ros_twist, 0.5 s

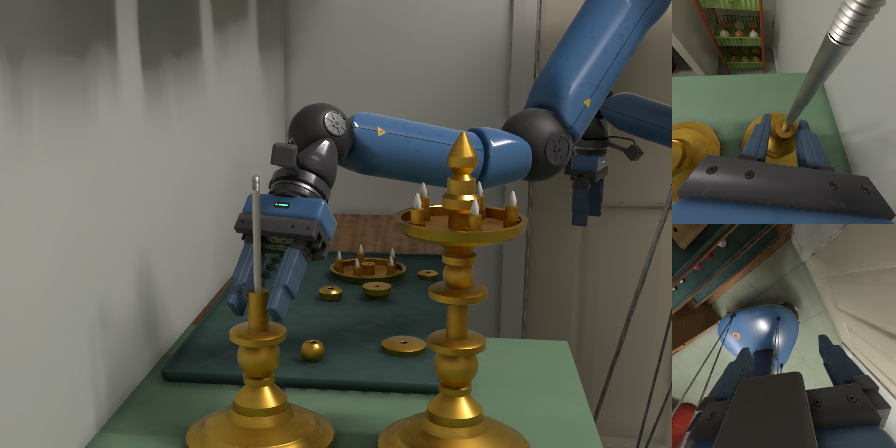R 272 -215 843, 0 0 -100, 0 -100 0, 94. L 349 820 934, -7 71 -70, 99 10 0, 36. Base. Camera -180 1589 1230, 48 -85 -22, -87 -49 0

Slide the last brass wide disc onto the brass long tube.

right_twist: {linear: {x: 0.000, y: 0.000, z: 0.000}, angular: {x: 0.00, y: 0.00, z: 0.00}}
right_gripper: {position: 0.094}
left_twist: {linear: {x: 0.004, y: -0.076, z: 0.022}, angular: {x: 0.00, y: 0.00, z: 0.00}}
left_gripper: {position: 0.036}
cmd_vel: {linear: {x: 0.000, y: 0.000}, angular: {z: 0.000}}
